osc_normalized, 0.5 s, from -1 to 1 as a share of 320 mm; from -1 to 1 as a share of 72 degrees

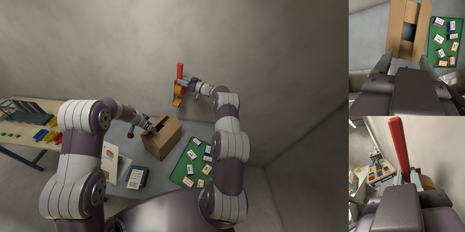R 719 -254 507, 78 62 -1, 62 -78 -4, 22. L 534 -4 335, 28 -35 -89, -79 -62 -1, 76. Base. Camera 22 -23 956, 66 -18 -73, -26 -97 0

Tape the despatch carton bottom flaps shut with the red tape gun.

[0.022, 0.004, -0.236, 0.000, 0.002, 0.008, 0.75, 0.011, 0.004, -0.160, -0.001, -0.005, 0.006, -0.61, 0.000, 0.000, 0.000]
